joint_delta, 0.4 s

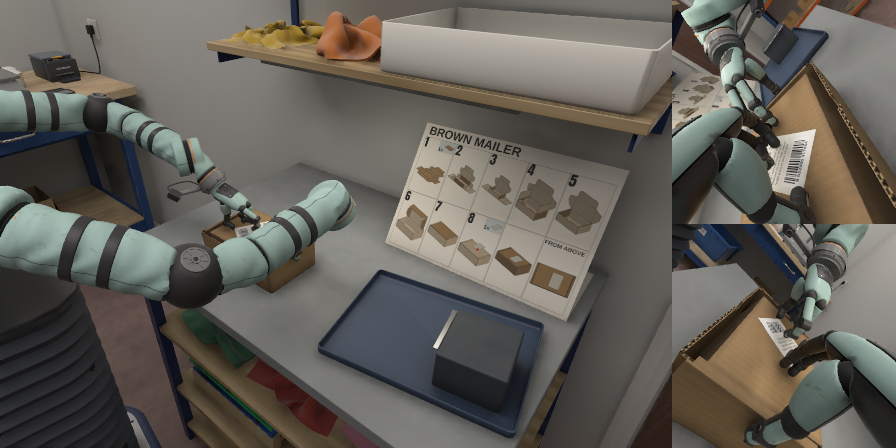R joints 56 47 -34 60 142 -101 -52, 559 -229 871, -1 24 -97, -7 97 24, 64, tips 13 1 105, 18 77 105, 3 78 106. L joints 83 25 -79 84 69 -42 31, 522 -120 871, 15 -12 -98, -41 89 -17, 31, tips 13 -9 91, 13 -69 92, 5 -36 62. Torso joints 226. Base. Camera 138 -919 1415, 54 66 -52, 77 -63 -1

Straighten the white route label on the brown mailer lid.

R501498495499493501502485t500511500i500492500m500496499 L504494501489506503492497t500498499i500500500m500500500
